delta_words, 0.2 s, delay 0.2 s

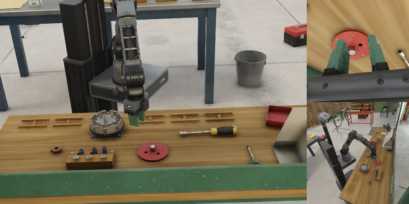R -99 831 1332, 0 100 0, 47 0 88, 34. Base. Camera 1740, -2 49 87, 100 4 0

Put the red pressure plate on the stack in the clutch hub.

R right 54 down 13 near 66 cw 12 B500500500
